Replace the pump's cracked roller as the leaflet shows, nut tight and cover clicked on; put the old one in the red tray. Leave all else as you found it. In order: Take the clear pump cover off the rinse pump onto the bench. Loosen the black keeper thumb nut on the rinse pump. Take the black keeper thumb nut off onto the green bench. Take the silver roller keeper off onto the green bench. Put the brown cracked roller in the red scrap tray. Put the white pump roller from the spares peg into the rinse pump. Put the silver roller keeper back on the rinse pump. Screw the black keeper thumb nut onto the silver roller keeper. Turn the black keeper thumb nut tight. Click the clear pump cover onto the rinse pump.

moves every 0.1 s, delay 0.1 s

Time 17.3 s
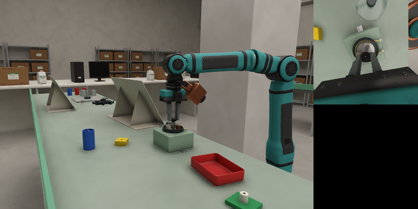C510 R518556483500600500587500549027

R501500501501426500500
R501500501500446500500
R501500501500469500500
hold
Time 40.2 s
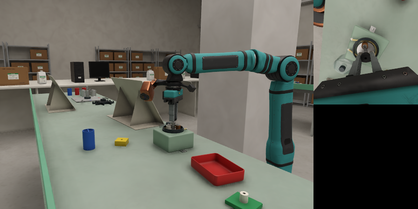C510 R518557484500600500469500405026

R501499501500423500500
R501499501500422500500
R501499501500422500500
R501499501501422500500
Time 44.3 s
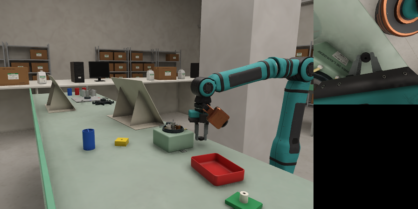C510 R549581489500600500600500497026

R501506500
R501501500
R501500500
hold
hold
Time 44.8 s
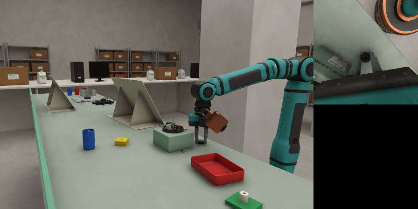C510 R549584489500600500600500495026

R501500500500501500518
hold
hold
hold
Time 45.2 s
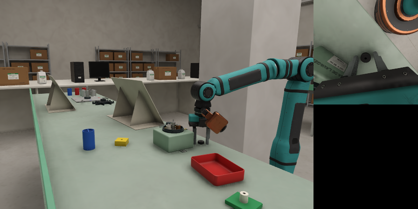C510 R549585489500600500600500494044

R501494500
R501486500500501501500
R500475500500506501500
R499465500500513500497
R496459500500519500500
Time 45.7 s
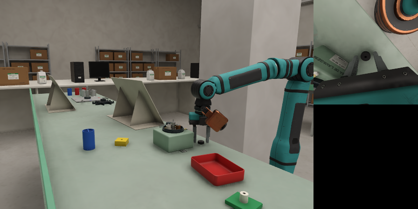C510 R549582489500600500600500493044

R492456499500523500500
R488457499500524500500
R484459498500525500500
R479462497500525500496
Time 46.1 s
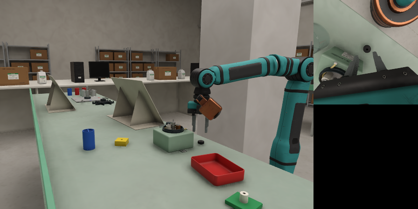C510 R547569488500600500596500471041

R474465496500525500500
R469469496500525500500
R465473495500525500500
R462479495500524500497
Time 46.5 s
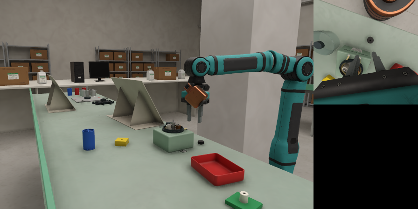C510 R540558487500600500584500446037

R460484494500524500500
R459492494500524501500
R459499494500524501500
R464507495500522501500
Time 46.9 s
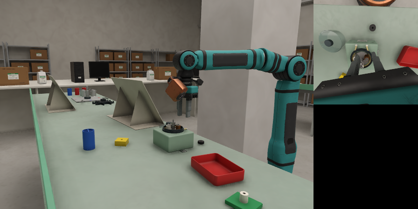C510 R527552485500600500567500426034

R475514496500517500500
R486518498500511500500
R495518499
R499513500
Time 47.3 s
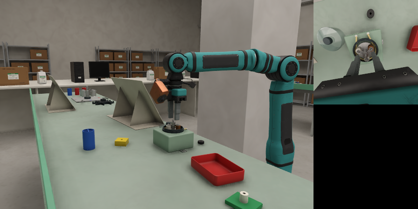C510 R518556483500600500551500414034

R501508500
hold
hold
hold
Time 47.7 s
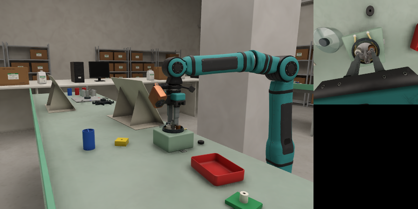C510 R517560483500600500549500413034

R501499500500500500466
hold
hold
hold
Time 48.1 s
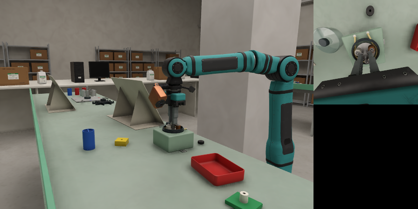C510 R517560483500600500549500413018

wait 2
R501489501
R501480500
R504473498
R510473494
R521480484
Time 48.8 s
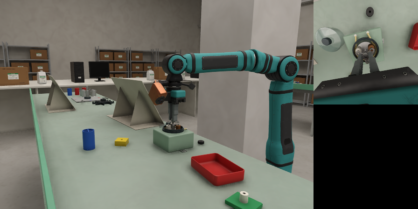C510 R517555483500600500549500413018

R534489474
R545503466
R550515462
R550528463
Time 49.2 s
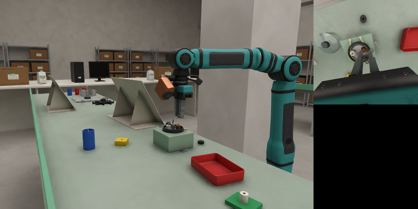C510 R526551477500600500549500413018

R545540465
R538551472
R530558478
R520559486
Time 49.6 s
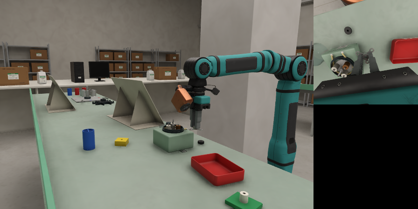C510 R540562466500600500549500413018

R512554492
R506541496
R503528499
R502515500
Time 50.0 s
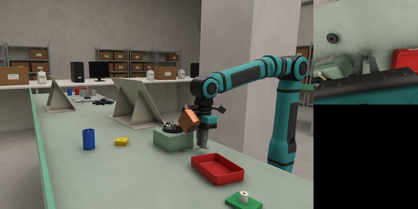C510 R545580462500600500549500413018

R501507501
hold
hold
R501500501500499500514
